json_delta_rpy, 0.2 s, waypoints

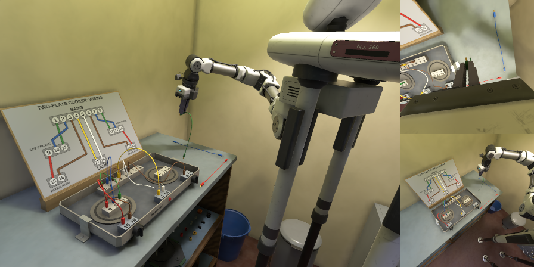R 677 199 254, 19 9 -98, 41 -91 -1, 7. Base. Camera -227 710 539, 77 -53 -35, -54 -84 9

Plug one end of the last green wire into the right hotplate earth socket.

{"arm": {"position": {"x": -30.4, "y": -22.3, "z": 9.2}, "rotation": {"roll": -2.9, "pitch": 6.5, "yaw": -1.7}, "grip": 0.00}, "base": {"forward": 0.0, "left": 0.1, "turn_left": 0.0}}
